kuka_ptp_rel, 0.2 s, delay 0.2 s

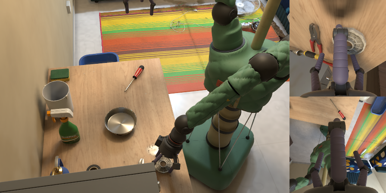R joints 19 -11 13 89 -19 83 -17, 367 -428 445, 0 0 -100, 0 -100 0, 102. L joints -15 65 13 65 -50 22 -51, 717 -60 21, 43 -13 -89, -86 25 -45, 89. Torso joints 318. Camera 1215 212 1203, -51 -36 -78, -60 80 1

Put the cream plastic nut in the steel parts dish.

R: PTP_REL {A1 0.03, A2 0.07, A3 0.00, A4 -0.05, A5 0.01, A6 0.00, A7 -0.02}
L: PTP_REL {A1 -4.01, A2 0.22, A3 -0.53, A4 -1.35, A5 0.78, A6 2.93, A7 2.22}
L: GRIP(81.0)
